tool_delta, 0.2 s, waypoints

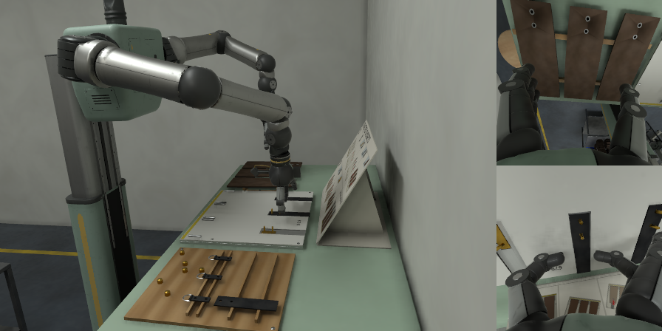R 83 468 1147, 4 99 13, 23 -14 96, 41, tips 0 -31 129, 23 103 129, 0 28 131, -23 102 129. L 65 360 1587, -1 100 0, -21 -1 -98, 126, tips 0 76 145, 23 -74 147, 0 -74 147, -23 -74 147. Base. Camera 505, -2 28 96, 100 6 0

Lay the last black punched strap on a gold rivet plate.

R502462484501500500500t500500500i500500499m500500499r500500500 L500501500500500500500
